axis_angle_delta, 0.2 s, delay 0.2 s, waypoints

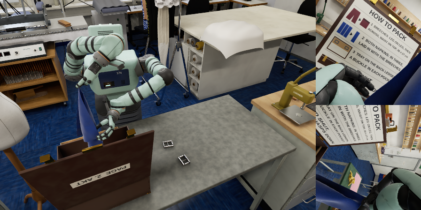R 539 -135 525, -31 -63 -71, 90 -44 -1, 0, tips 5 44 101, 15 23 96, 2 48 109. L 577 -127 296, 44 -89 -14, -90 -44 0, 34, tips 13 -16 105, 18 -63 105, 3 -62 106. Base. Camera 1261 -24 935, -77 20 -61, 27 96 -2

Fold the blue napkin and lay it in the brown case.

right position: 0.0 0.0 -0.1; rotation: -0.31 0.37 0.87 0.2; thumb: 1.2 2.9 -1.9; index: -0.1 -0.7 -0.5; middle: 0.3 -2.3 -1.3
left position: -0.3 -0.1 0.1; rotation: -0.76 -0.16 0.63 0.7; gripper: 1.7; thumb: 0.0 -0.9 0.0; index: 0.0 0.9 0.0; middle: 0.0 1.0 0.0
base: 0.0 0.0 0.0
